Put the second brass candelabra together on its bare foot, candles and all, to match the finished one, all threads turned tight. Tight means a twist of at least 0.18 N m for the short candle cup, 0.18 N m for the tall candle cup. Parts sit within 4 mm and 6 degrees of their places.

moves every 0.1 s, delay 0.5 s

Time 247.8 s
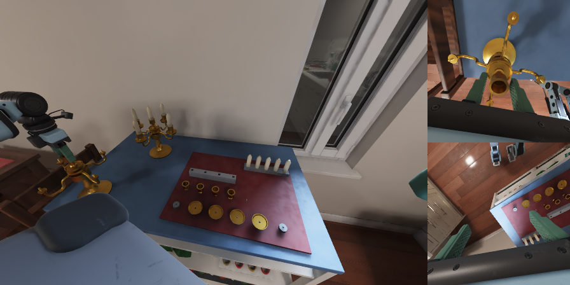C536 R562530263501600501413500550110e616512223 L359594350499600501594501465037e360542273 E530536

L499500500500551500500
L499500501500554500500
L499501501500555500500
L499501501500555500500e500502502
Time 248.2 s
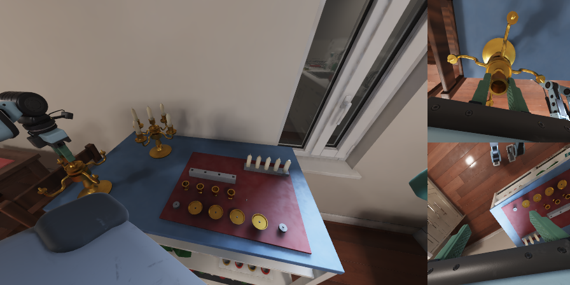C536 R562530263501600501413500550110e616512223 L360594350500600501593501463030e360542273 E530536

L499501501499555501500
L499501501499555501500
L498501501500555500500e500501502
L498501502500555500500
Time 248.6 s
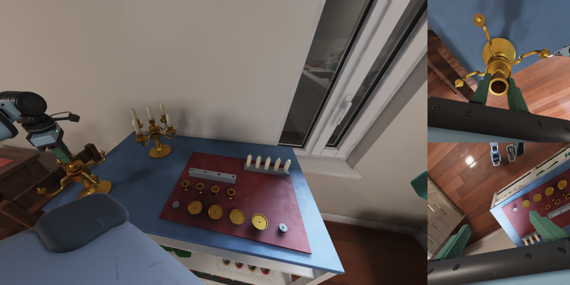C536 R562530263501600501413500550110e616512223 L360594350500600501549501413030e359542273 E530536

L499501502500555501500
L499501502500555501500e500503502
L499501502499555501500
L499501502500556501500
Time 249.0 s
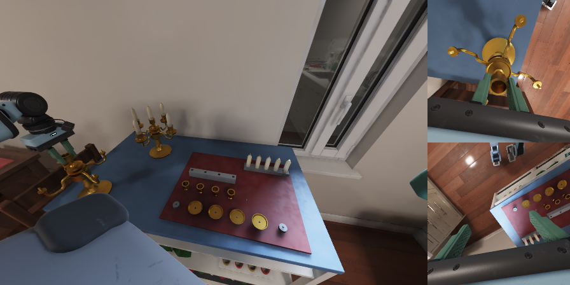C536 R562530263501600501413500550110e616512223 L360594350500600501469501405030e359542273 E530536

L499501502500555501500
L499501503500555501500e500503501
L500501503500555501500
L500501502500555501500
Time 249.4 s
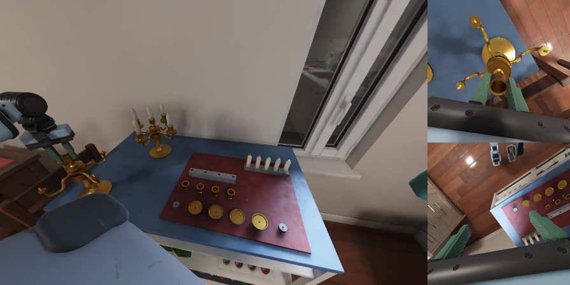C536 R562530263501600501413500550110e616512223 L360594350500600501409500458030e359543273 E530536

L500501502500555501500
L500501502500556500500e500503500
L501501502500556500500
L501501502500555501500
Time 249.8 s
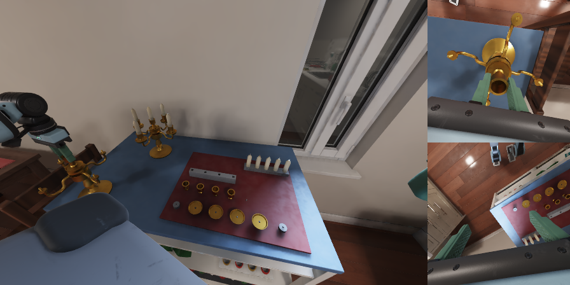C536 R562531263501600501413500550110e616513223 L359595350500600501407500538030e359544273 E530536

L501501502500555500500
L501501501499555500500
L501501501499555500500e501503502
L501501501499555500500
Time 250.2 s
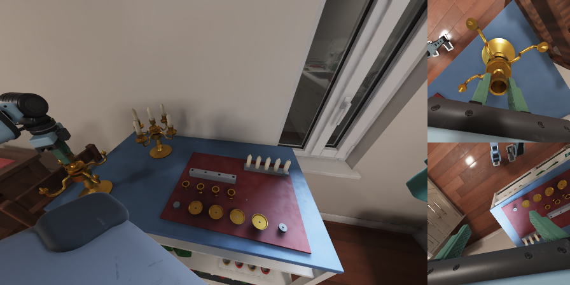C536 R563531263501600501413500550110e616513223 L359595350500600501465499594030e359545273 E530536

L501501501500555500500
L500501501500554500500
L500501501500536501500
L500501500500514501500
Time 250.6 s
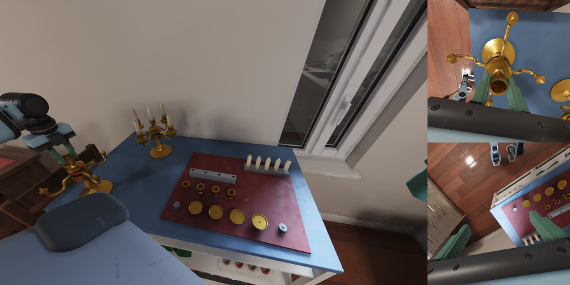C536 R563531263501600501413500550110e616513223 L359595351499600501544499590030e360544273 E530536

hold
hold
L500501500500500500512
hold
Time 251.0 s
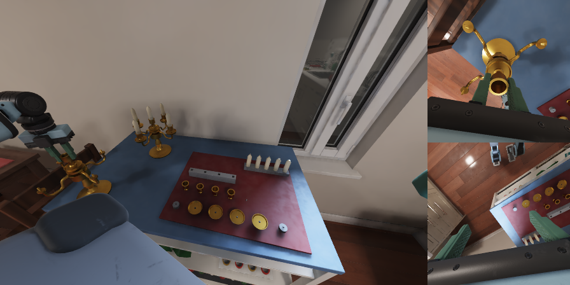C536 R562530263501600501413500550110e616512223 L359594350500600501596500528030e359543273 E530536

hold
hold
L500499500500498501500
L500499500500482501500e500502502
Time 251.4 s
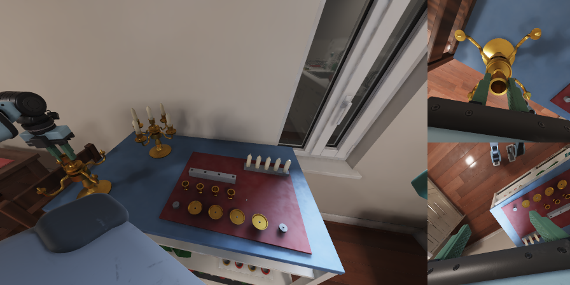C536 R562530263501600501413500550110e616512223 L359594350500600501599500516030e359543272 E530536

L500500500500460500500
L500500500500448499500
L500500500500446500500e500501501
L500500500501446500500
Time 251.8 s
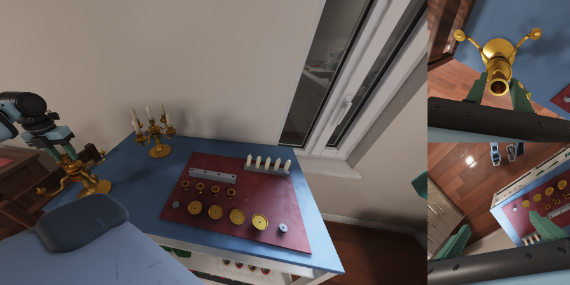C536 R562530263501600501413500550110e616512222 L359594350500600501599500516042e359543272 E530536

L500500500501446500500
L499500500500446500500
L500500501500446500500e500503502
L500500500500445500500
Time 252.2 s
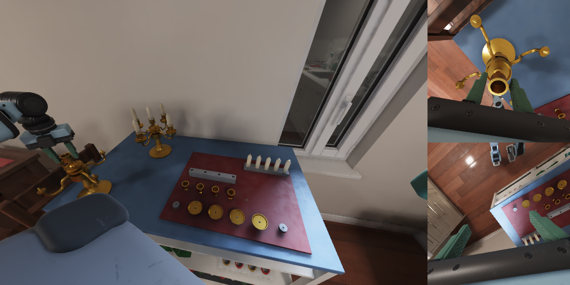C536 R562530263501600501413500550110e616512222 L359594350500600501579500562042e359543273 E530536

L500500500500445500500
L500500500500446500500
L501500500501446500500
L500500500501446500500e500502499
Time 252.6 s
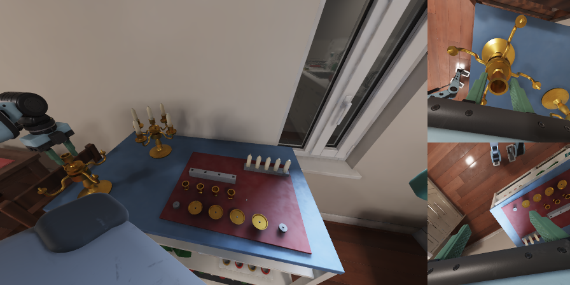C536 R562530263501600501413500550110e616512223 L359595350499600501509499600042e359543273 E530536

L500500500500446500500
L500500500500446499500
L500499500501446500500
L500500500500446500500e500501500
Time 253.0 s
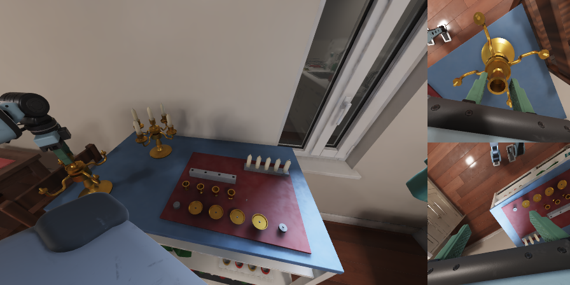C536 R563531263501600501413500550110e616513223 L360595351499600501433499574042e360544273 E530536

L500500500500446500500
L500500500501445500500
L500500500501445500500e500500500
L500500500500446500500
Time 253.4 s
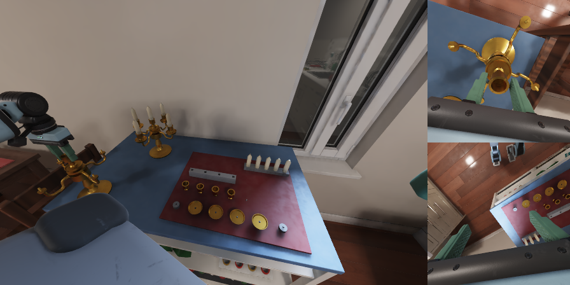C536 R562530263501600501413500550110e616512222 L359594350500600501400500501042e360543273 E530536

L500500500500446500500
L500500500501446500500e499501498
L500500500501446500500
L500500500501446500500
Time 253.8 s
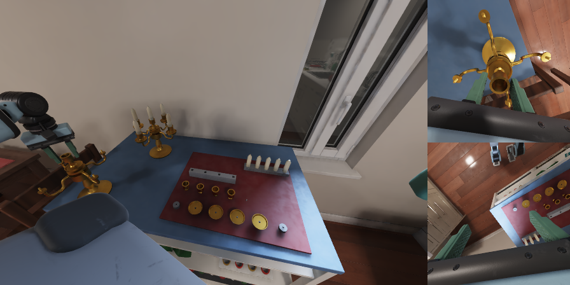C536 R562530263501600501413500550110e616512222 L359594350499600501431500427042e360543273 E530536

L500501500500445500500
L500499500500445500500e500502499
L500499500501448500500
L500500500501465500500
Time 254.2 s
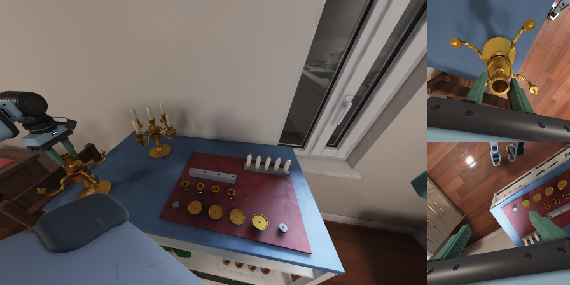C536 R562530263501600501413500550110e616512223 L359594350499600501506501400042e359543273 E530536

L500500500500486500500
L500500500500497500500
L500500500500500500460
L500500500500500500460
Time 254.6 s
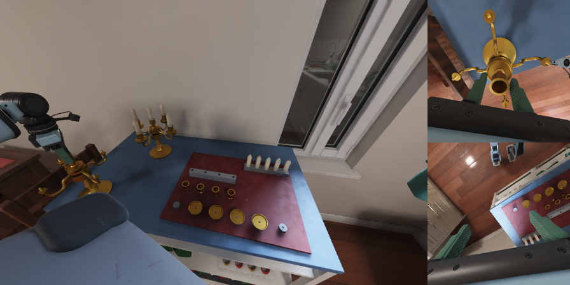C536 R562531263501600501413500550110e616513223 L359595350499600500578501437042e360543273 E530536

L500500500500500500461
hold
L499500500500502500500
L499500500500519500500
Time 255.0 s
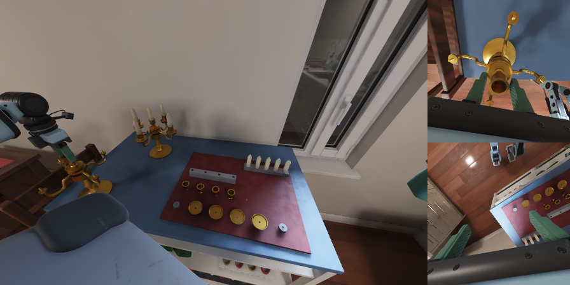C536 R563531263501600501413500550110e616513223 L360595351499600501594501465042e360543273 E530536

L499500500500540500500
L499500501500551500500
L499500501500554500500e500503501
L499500501500555500500
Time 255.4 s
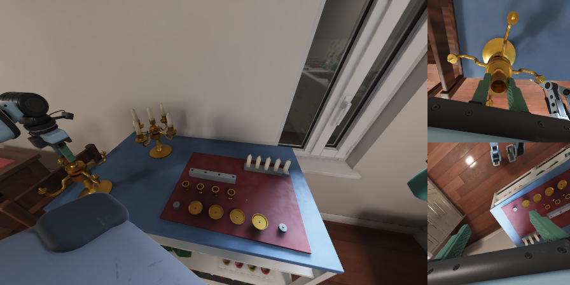C536 R563531263501600501413500550110e616513223 L360595350499600501594501465030e360543273 E530536

L499500501499555500500
L499500501499555501500
L499500501500555501500e500502501
L499500501500555500500
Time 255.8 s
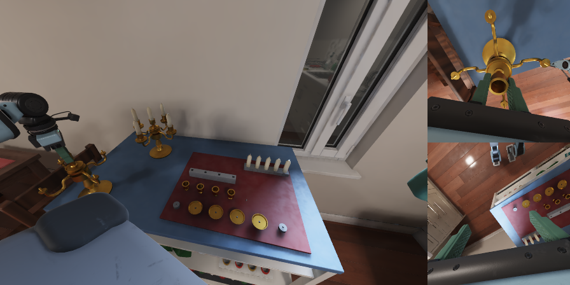C536 R562531263501600501413500550110e616513223 L360595350500600501566501425030e359543273 E530536

L499500502500555500500
L499500502500555500500
L499500502500555501500e500504501
L499500502500555501500
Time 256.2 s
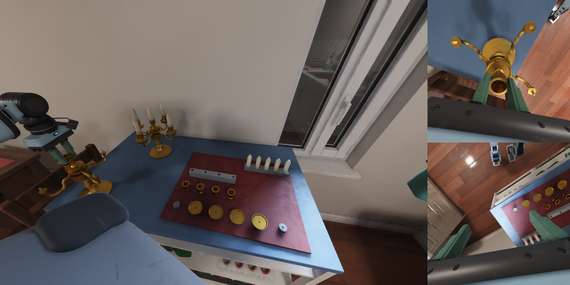C536 R562531263501600501413500550110e616513223 L360595350500600501479501402030e359543273 E530536

L499500502499556501500
L499500502499555501500
L500500502500555501500
L500500503500555500500e500503500
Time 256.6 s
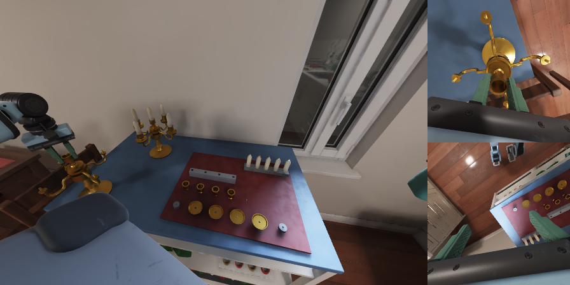C536 R562530263501600501413500550110e616513223 L360595350500600501420500440030e359543273 E530536

L500500502500555500500
L500500502500555500500
L500500502500555500500
L501500502500555500500e500503500
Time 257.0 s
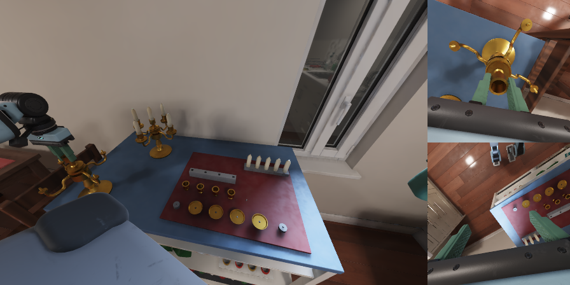C536 R562530263501600501413500550110e616513223 L359595350500600500402500518030e359544273 E530536

L501500502500555500500
L501500502500556500500
L501500501499556500500
L501500501499555500500e501501502
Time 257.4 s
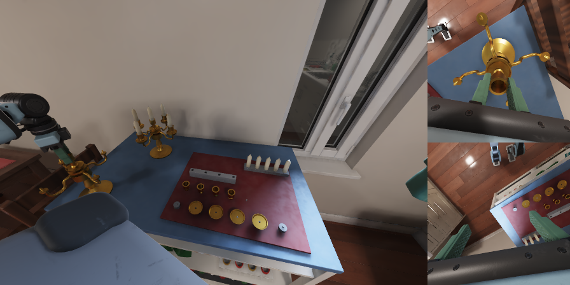C536 R563531263501600501413500550110e617513223 L359595350499600500446499584030e360544273 E530536

L501500501499555500500
L500500501500555500500
L500501501500553500500e500501501
L500500501500535501500
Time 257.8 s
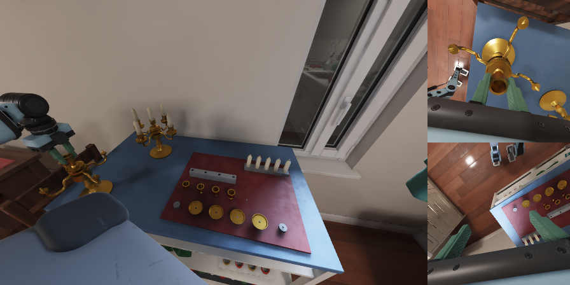C536 R563531263501600501413500550110e617513223 L360595351499600501525499597030e360545273 E530536

L500500501500514501500
hold
hold
L500500500500500501512
